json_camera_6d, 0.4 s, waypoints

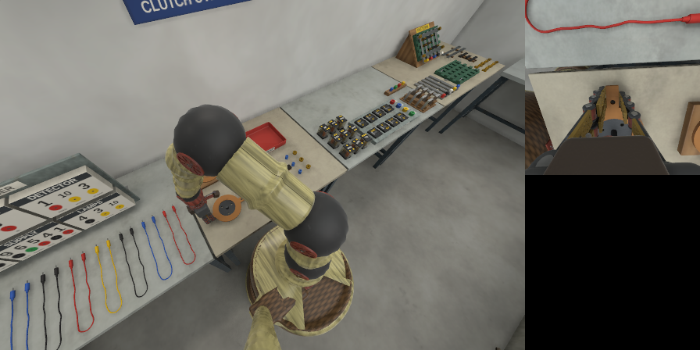R -261 202 878, 1 53 85, -55 -71 45, 25. Camera 880, 0 -53 -85
{"arm": {"position": [-0.261, 0.202, 0.878], "rotation": [-0.838, 0.466, -0.285, -0.546, -0.706, 0.451], "gripper": 0.025}}

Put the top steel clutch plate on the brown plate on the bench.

{"arm": {"position": [-0.261, 0.203, 0.881], "rotation": [-0.837, 0.464, -0.290, -0.547, -0.705, 0.451], "gripper": 0.038}}
